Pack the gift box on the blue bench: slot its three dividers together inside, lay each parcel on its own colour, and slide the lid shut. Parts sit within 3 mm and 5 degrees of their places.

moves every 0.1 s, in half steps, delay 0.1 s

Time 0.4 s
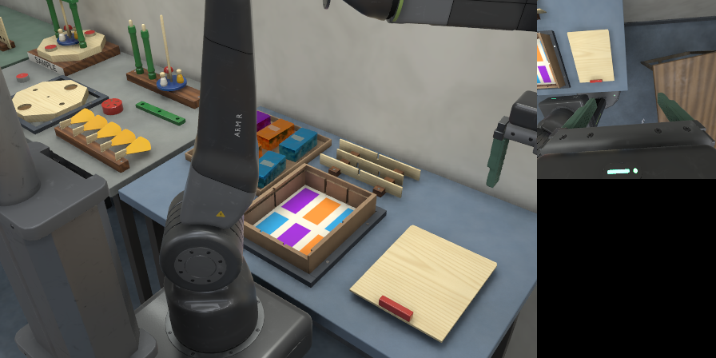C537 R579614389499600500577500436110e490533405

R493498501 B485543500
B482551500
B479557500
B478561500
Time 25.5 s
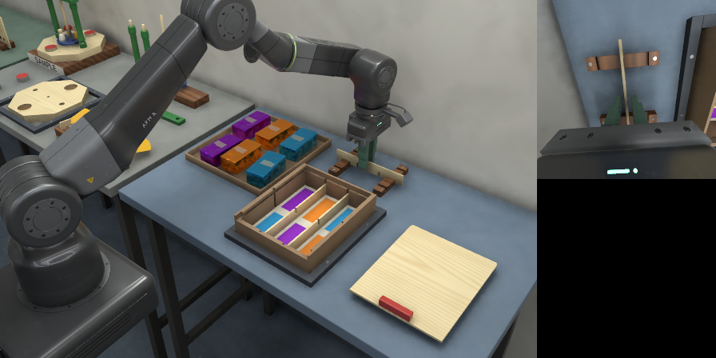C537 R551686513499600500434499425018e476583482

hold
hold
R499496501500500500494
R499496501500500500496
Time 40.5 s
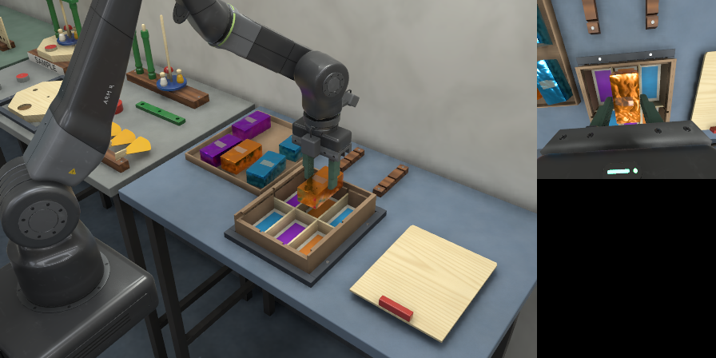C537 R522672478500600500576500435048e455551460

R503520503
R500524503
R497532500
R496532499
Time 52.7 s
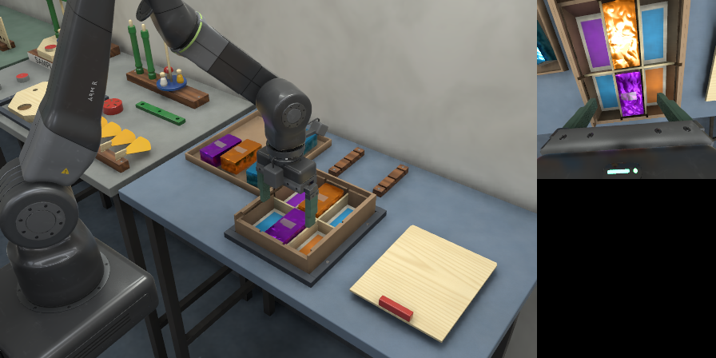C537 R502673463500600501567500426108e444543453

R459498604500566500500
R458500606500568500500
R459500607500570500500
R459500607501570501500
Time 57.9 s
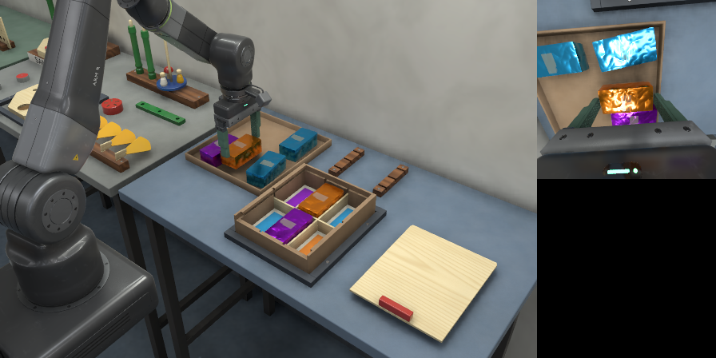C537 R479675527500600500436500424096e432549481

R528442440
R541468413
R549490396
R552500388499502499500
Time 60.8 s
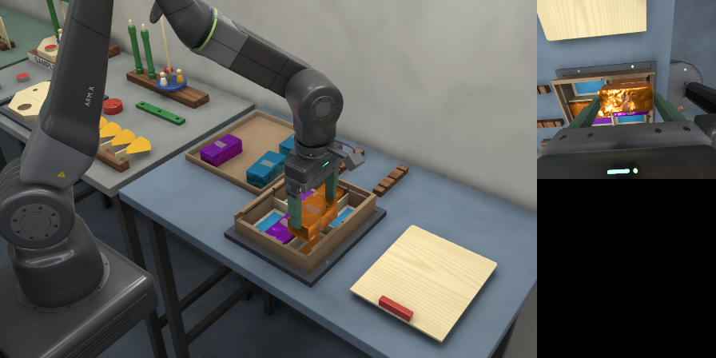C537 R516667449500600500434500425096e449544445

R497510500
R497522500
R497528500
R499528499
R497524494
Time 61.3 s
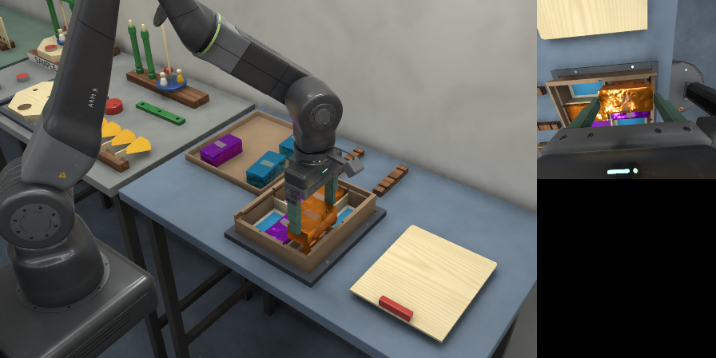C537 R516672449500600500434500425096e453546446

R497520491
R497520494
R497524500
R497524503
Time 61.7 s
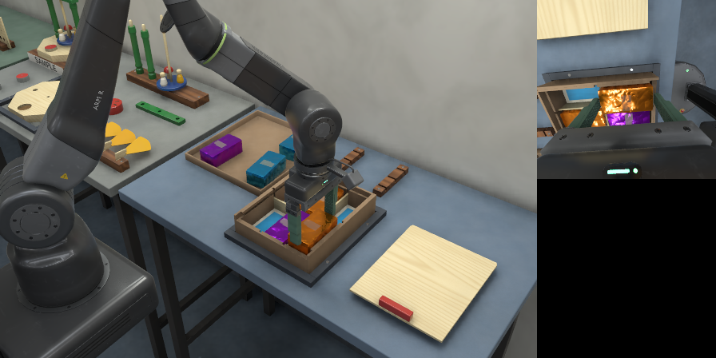C537 R516677448500600500434500425096e456548447

R497518500499500499511
R497508500
R497502500500500500500
hold
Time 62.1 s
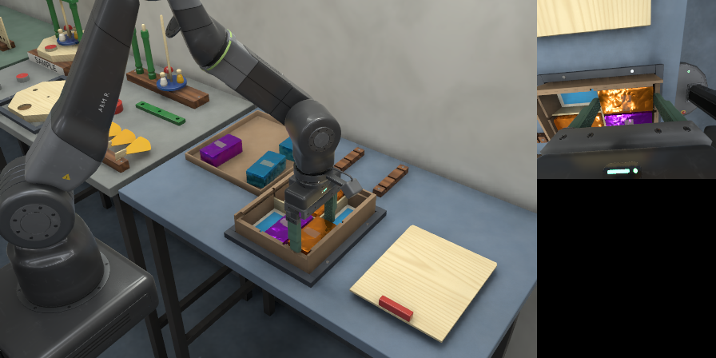C537 R516680449501600500434500425096e458549448

hold
hold
hold
hold
R497484500
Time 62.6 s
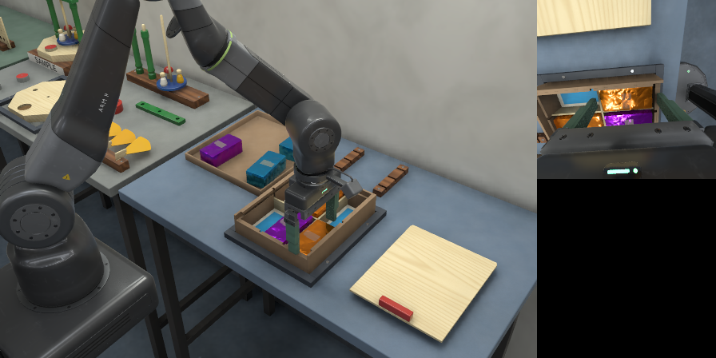C537 R516680448500600500434500425107e458549448

R496470504500496500497
R490460524500482500500
R481460546500466500500
R474474570500448500497
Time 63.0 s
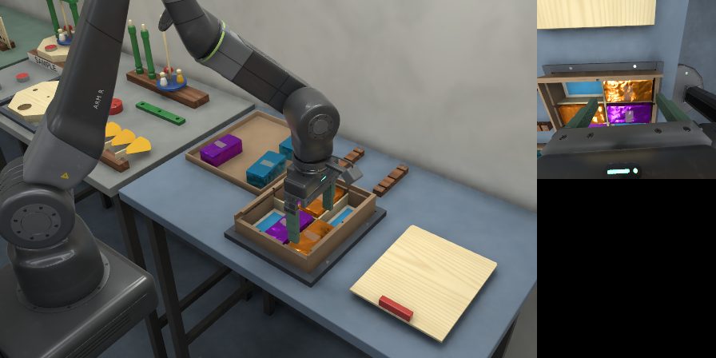C537 R514673453500600500445500417104e452546448

R468490584500434500500
R465500593500430500497
R466500594500428500500
R466500594500428500497
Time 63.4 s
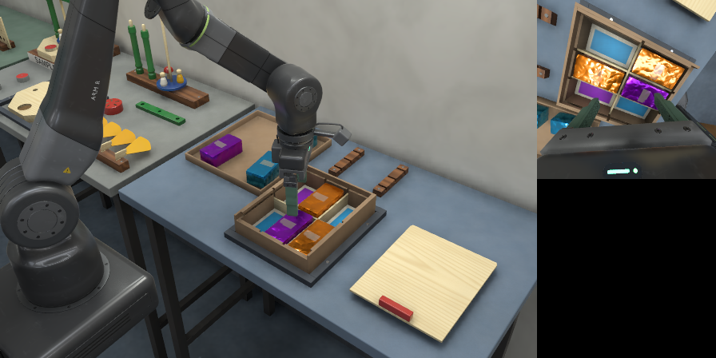C537 R508672470500600500485500401098e448545454

R466500592500428500500
R465500593501430501497
R465498593503430500500
R468498593503428500497
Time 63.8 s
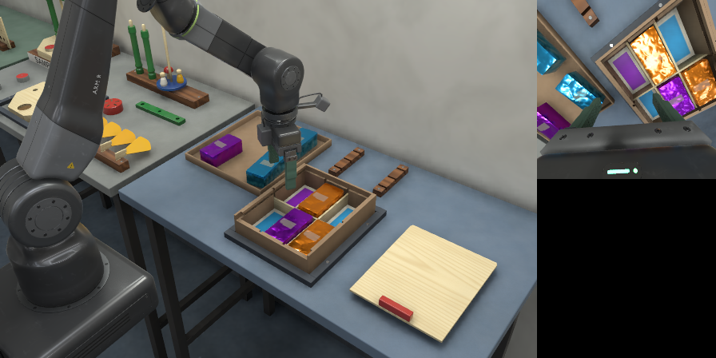C537 R500673493500600500544500410092e443546466

R466498589500430500500
R469500580500438500497
R475502566500450500500
R485510542501468501497
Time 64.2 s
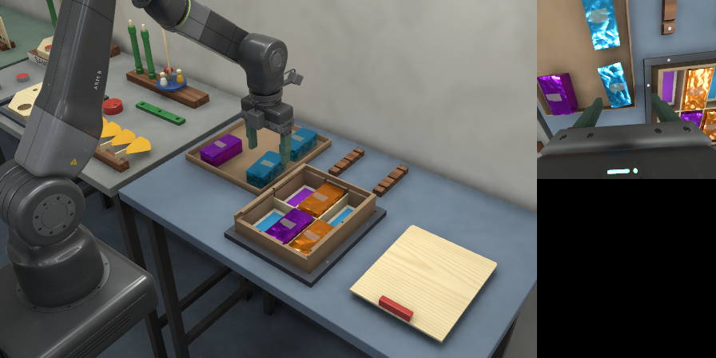C537 R494673510500600499579499439086e440549474

R491518520501484501500
R497514506501494499497
R497504500501498499500
R499498499500500500497
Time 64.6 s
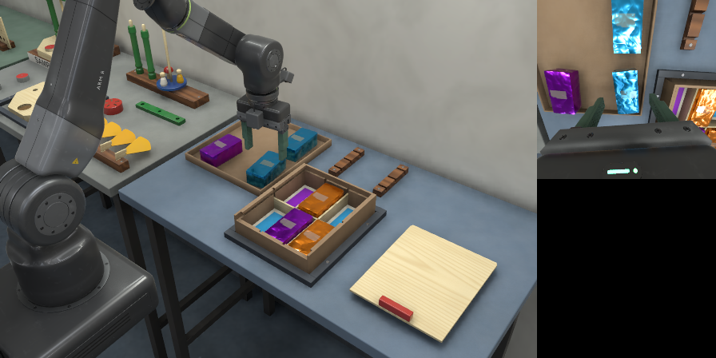C537 R493676513500600500584500446080e440550476

hold
R500500500500500500497
R499500499
R499498499501500499497
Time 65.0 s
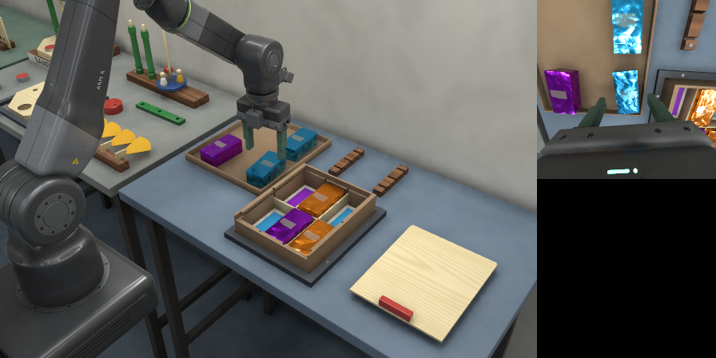C537 R493676513500600500584500446074e440550477

hold
R499498499500500500497
hold
R499500499500500500497
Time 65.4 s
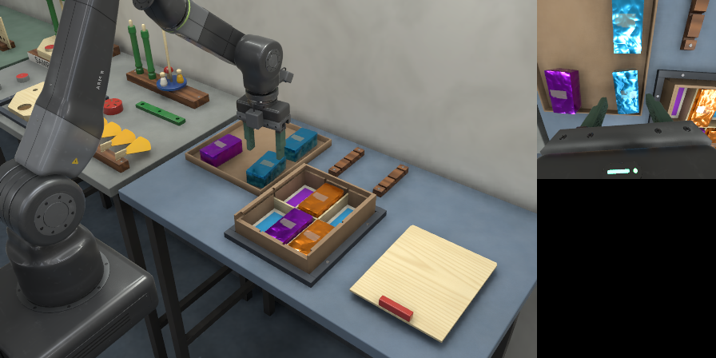C537 R493675513500600500584500446068e440550476

hold
R499502499500500500497
R499516499
R499528499
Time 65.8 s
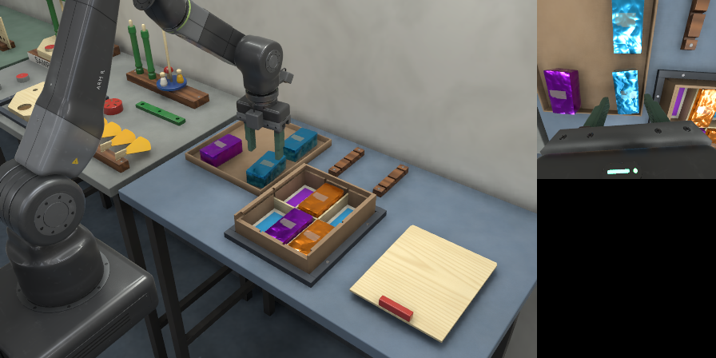C537 R493676513500600500584500446062e440550477

R499534499
R499528499
R499516499
R499504499500500500497
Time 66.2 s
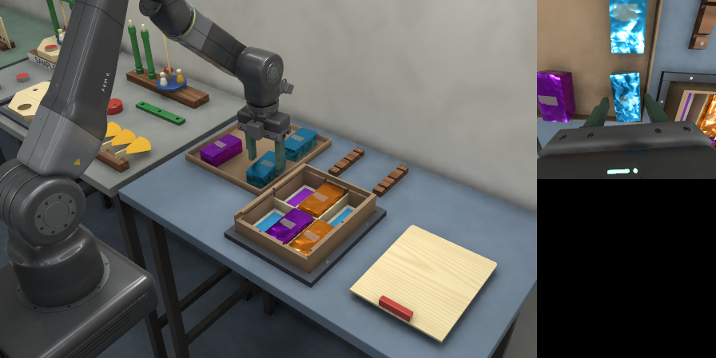C537 R493683513500600500584500446062e443554480

hold
hold
R499498499500500500497
hold
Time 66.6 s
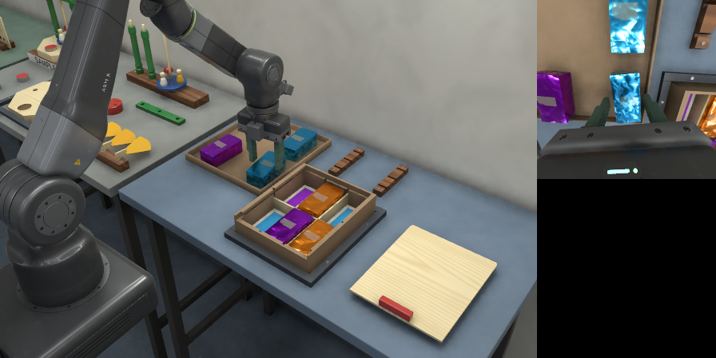C537 R493683513500600500584500446056e443554480

R499498499500500500497
hold
R499500499500500500497
hold
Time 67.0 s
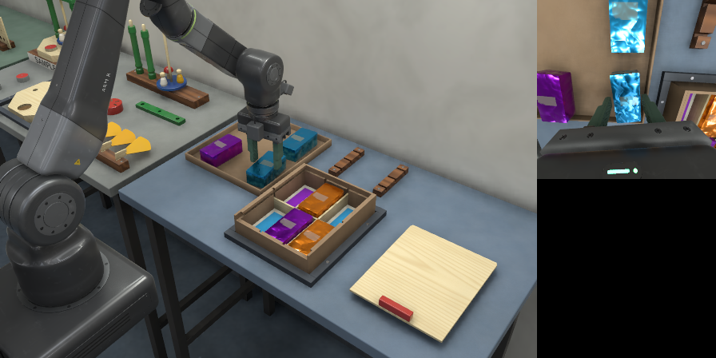C537 R493683513500600500584500446050e443554480

R499498499501500499497
hold
R499498499
R499500499500500500497
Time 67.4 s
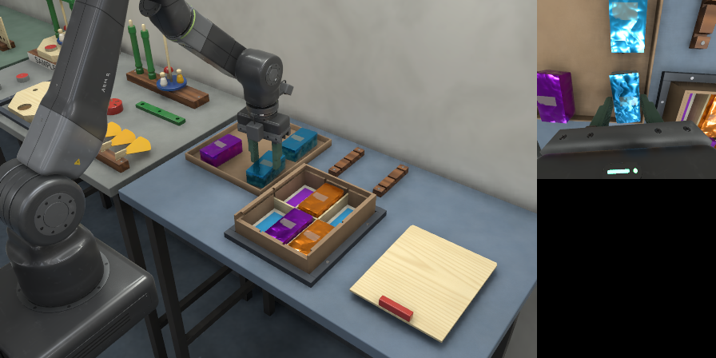C537 R493683513501600500584500446048e443553480

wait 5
R500498497
hold
hold
hold
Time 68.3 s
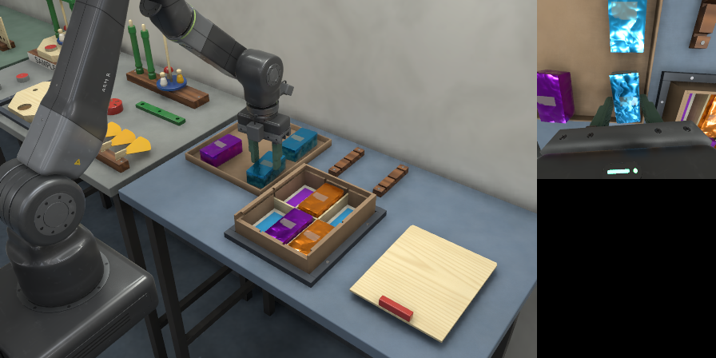C537 R493683513500600500584500446048e443553480

R499488499
R499472499
R500448500
R503430497
R517428478499502499500
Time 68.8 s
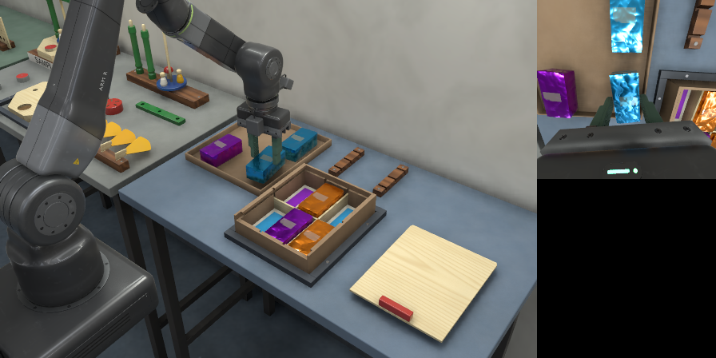C537 R494676513501600500584500446048e440549475

R539440454497506497500
R560468430494508494500
R573492415494508491500
R579502409494508491500
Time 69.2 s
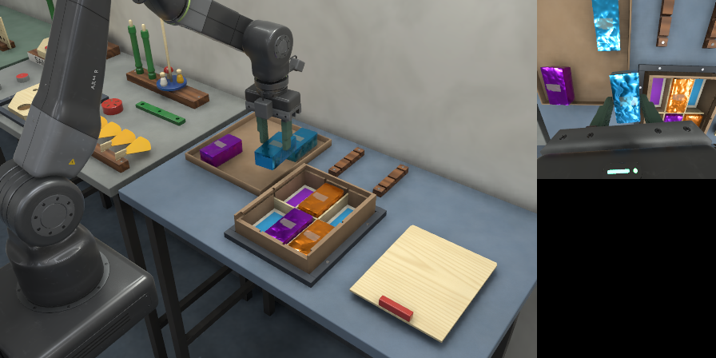C537 R503666502503600497582496442048e442546467

R579502406493508490500
R578502408492508491500
R576502412493508493500
R569500422494508491500
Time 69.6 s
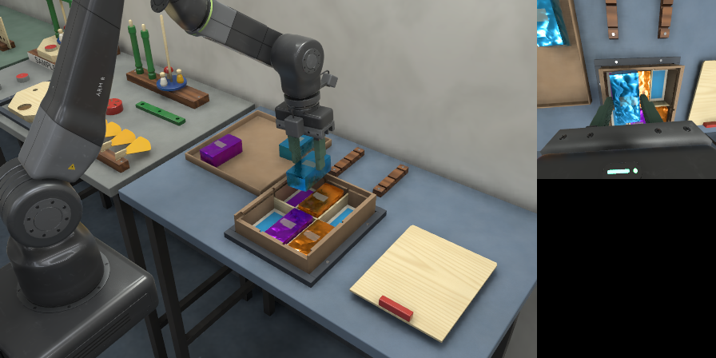C537 R518666484508599493578489438048e448548463

R555500433494506491500
R537500455497504494500
R522500473497502497500
R509498489
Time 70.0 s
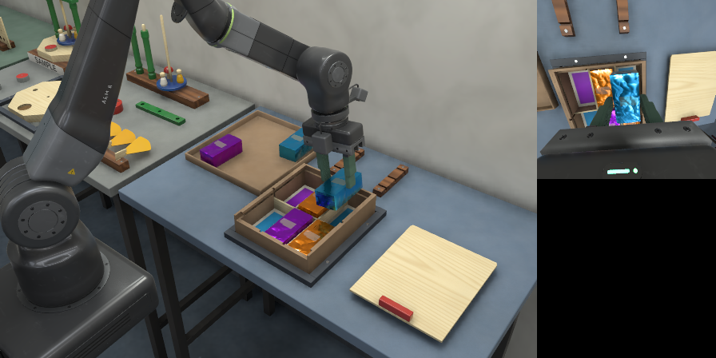C537 R531667470512599490574484435048e455550458

R501498496
hold
hold
hold
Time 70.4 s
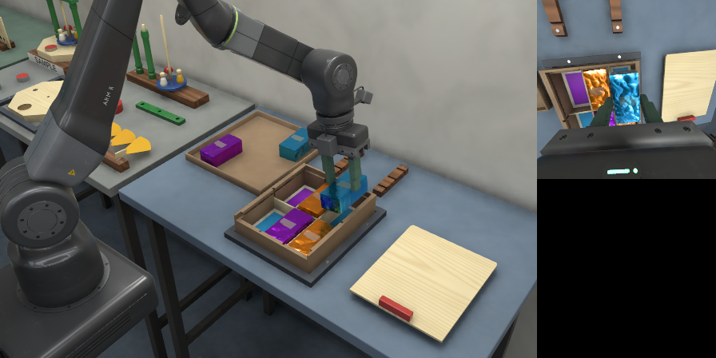C537 R532667469513599489574483435048e456550458

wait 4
R496496501
hold
hold
hold
R497506500
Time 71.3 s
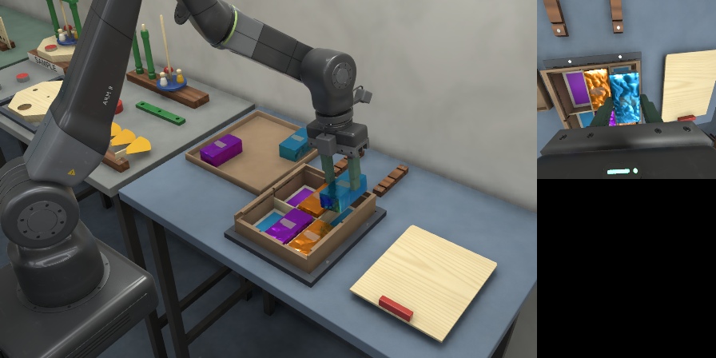C537 R532667469513599489574483435048e455550458

R496514501
R496524501
R497526500
R501524501501502499500
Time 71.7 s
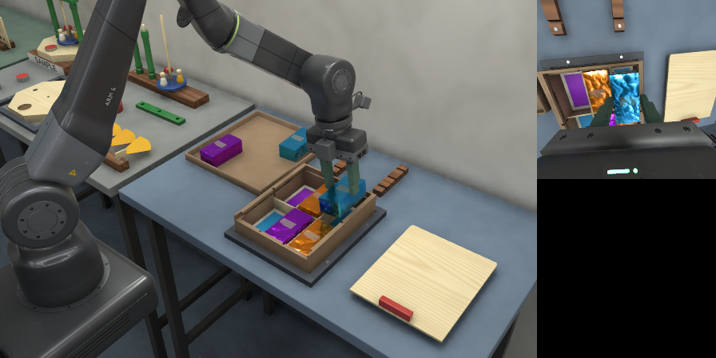C537 R532672469513599489574483435048e458552459

R503520503
R501526501
R499532499499500499512
R497522497
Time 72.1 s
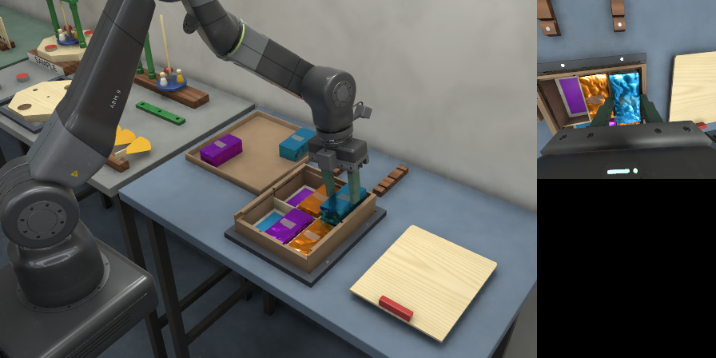C537 R532678470513598489574483435048e461555461

hold
hold
hold
hold
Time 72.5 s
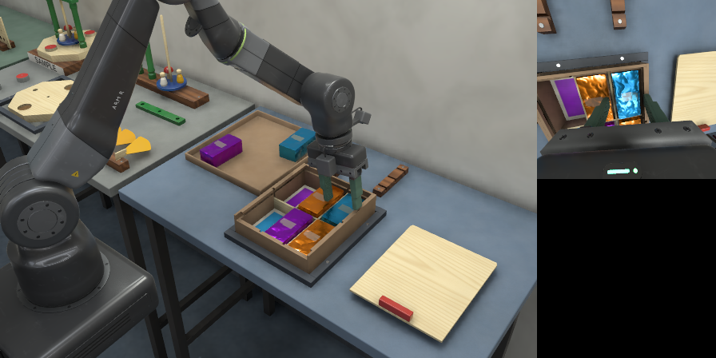C537 R532679469513598488574482435060e461555461

R499486501
R493472507
R470466526501500501500
R446470550504500504500
R423480573504500504500
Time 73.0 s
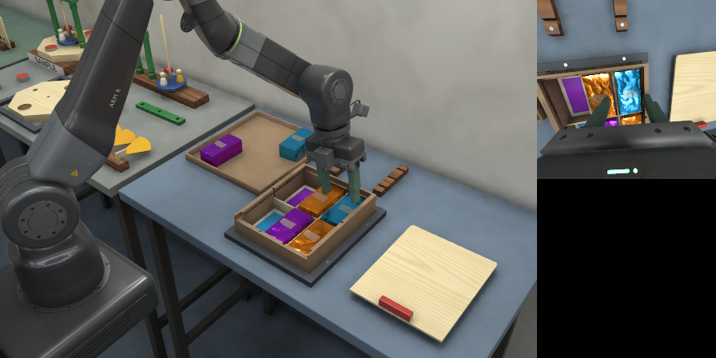C537 R529674473513599489574483434060e455552462

R410494585504502504500
R403500592506502506500
R403500592506502506500
R401498591506502506500
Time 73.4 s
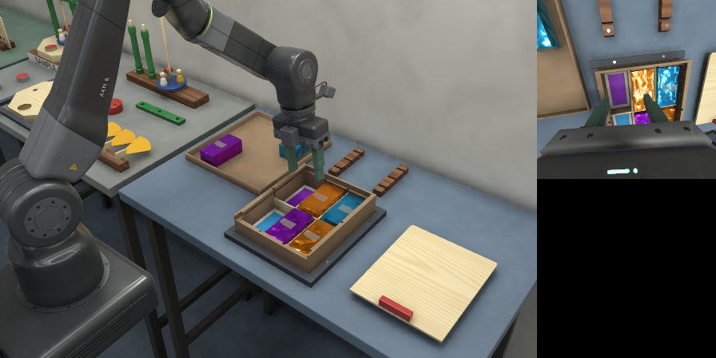C537 R510672492509599492574488433060e444548469

R401500591506502506500
R403500592506502506500
R403500592507502507500
R404498591507502507500
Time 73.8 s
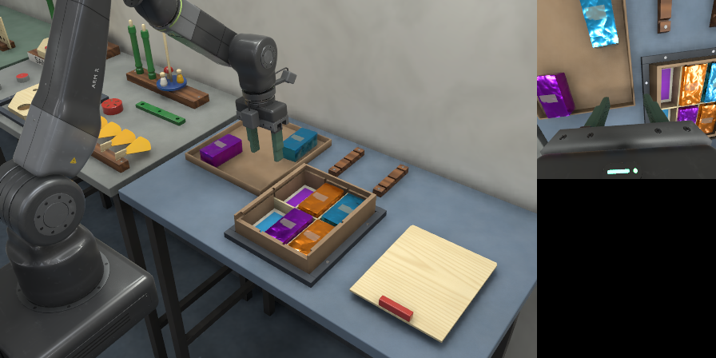C537 R489672511506600496573493432060e434547476

R406498589506502506500
R416500582506502506500
R427504568
R454512542504500504500
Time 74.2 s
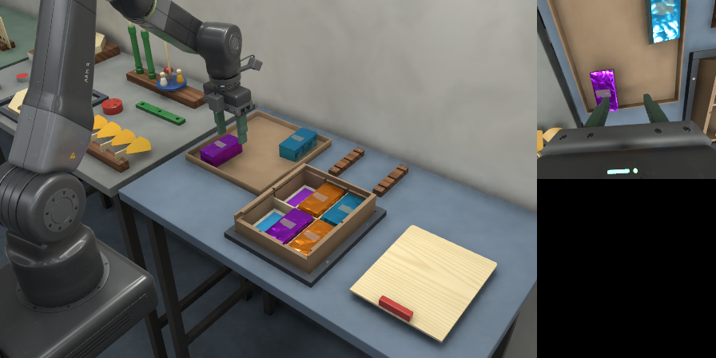C537 R470673530502600499572498431060e426548482

R479518521
R494514506
hold
hold
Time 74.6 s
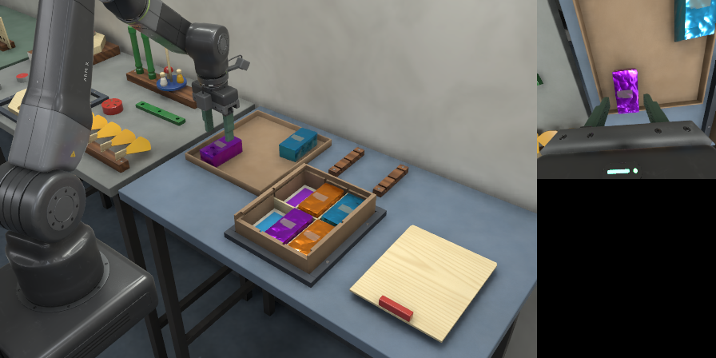C537 R466676534500600500572500431060e425549485

hold
hold
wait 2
R503498497
hold
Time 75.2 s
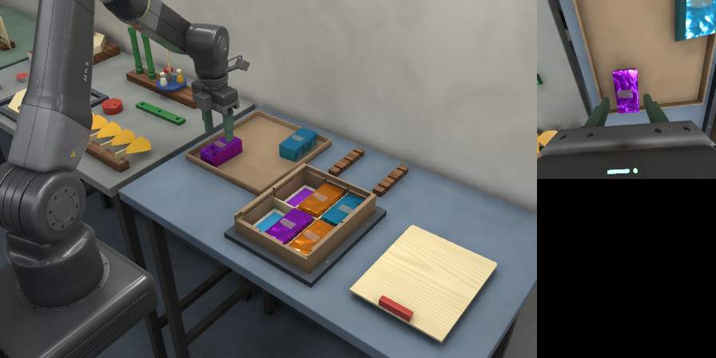C537 R466676534500600500572500431060e425549485

hold
hold
R500514497
R500528497
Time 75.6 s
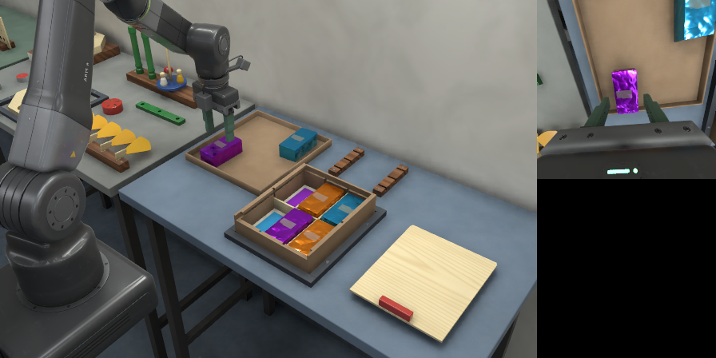C537 R466677534500600500572500431060e426550485

R501534499
R501532499
R501518499500500500500
R499506499
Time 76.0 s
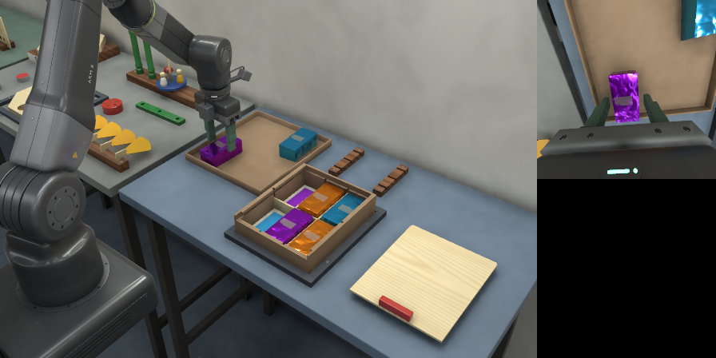C537 R467683534500600500572500431060e428553489

hold
R499498499500500500497
hold
hold
R500498497500500500497
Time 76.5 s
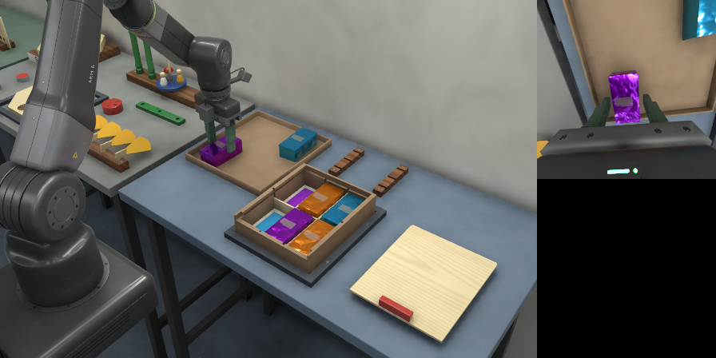C537 R466683534500600500572500431057e428553489

hold
R500500497500500500497
R499500499
R499498499500500500497
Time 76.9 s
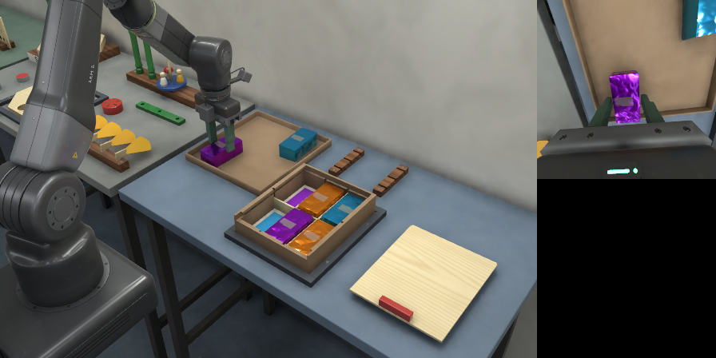C537 R467683534500600500572500431051e428553489

hold
R501498499500500500497
hold
hold
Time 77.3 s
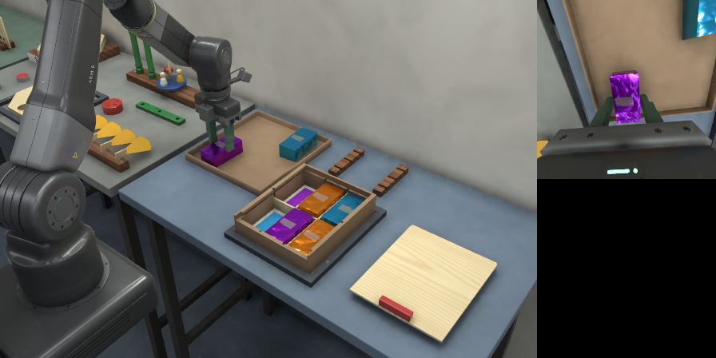C537 R467683534500600500572500431048e428553489

R499498499
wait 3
R499484499
R499468499
R500440497
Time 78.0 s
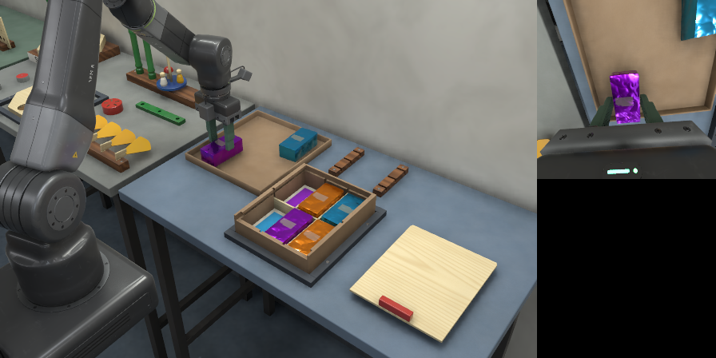C537 R466680534500600500572500431048e427552488

R507422490
R530428465503498503500
R556452440504498504500
R577478419506498506500
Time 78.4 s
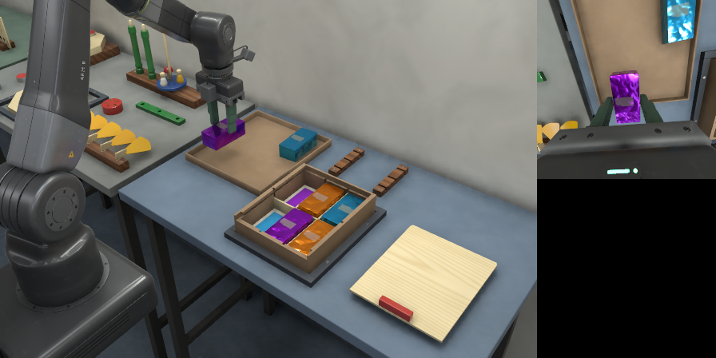C537 R473666528498600501573502431048e427545477

R586494411507498507500
R587502406507498507500
R587502406506498506500
R587502406506498506500
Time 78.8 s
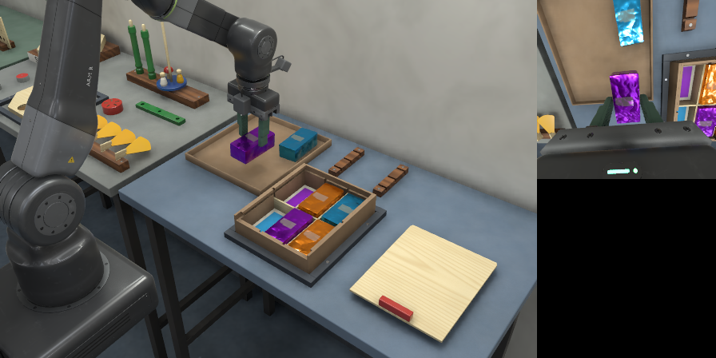C537 R489666511493600506573509433048e435545470

R586500408506498506500
R577500416506498506500
R566500430504498504500
R546500450503498503500
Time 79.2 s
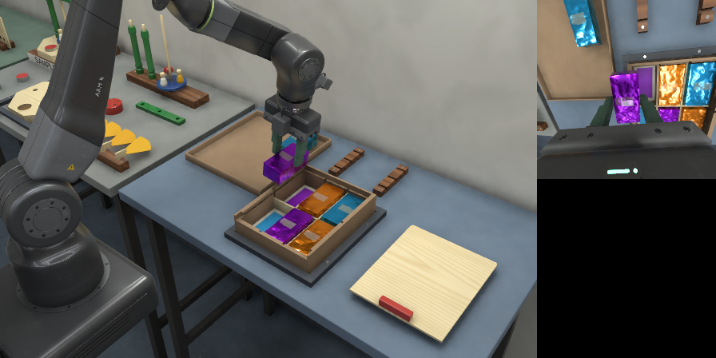C537 R508667490488599511574516435048e449548461

R527500468
R511498486500500500500
R501498496
hold
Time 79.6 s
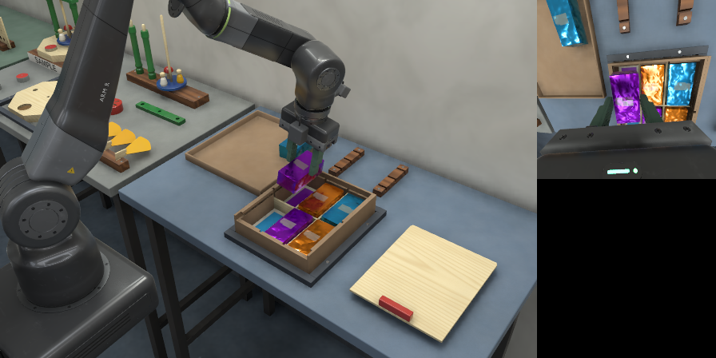C537 R512667486487599511574517435048e452549459

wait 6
R497498500
R496498501
hold
hold
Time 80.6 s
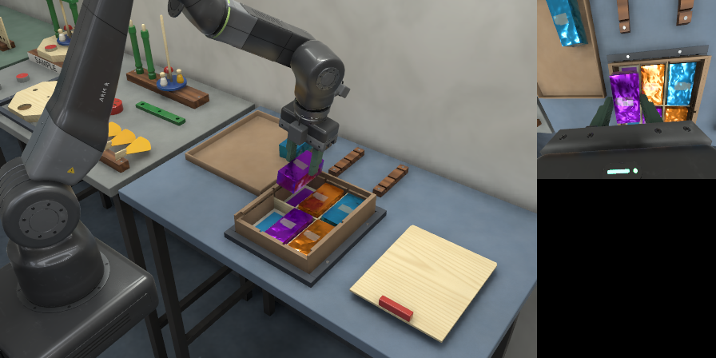C537 R512667486487599511574517435048e452548459

hold
R497506500
R497516500
R497524500
R497526500
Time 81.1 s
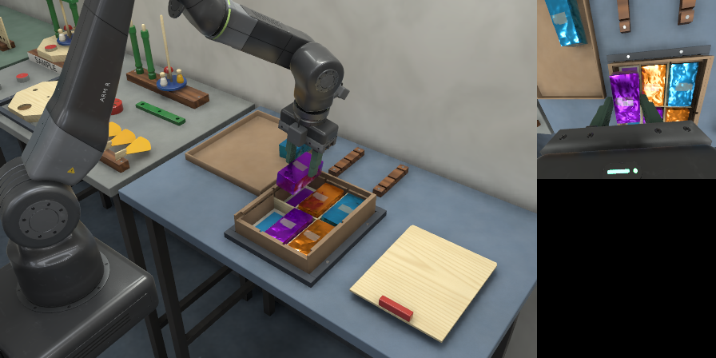C537 R512669487487599511574517435048e453550460

R500524503
R501520504
R500526503
R497532503500500500511
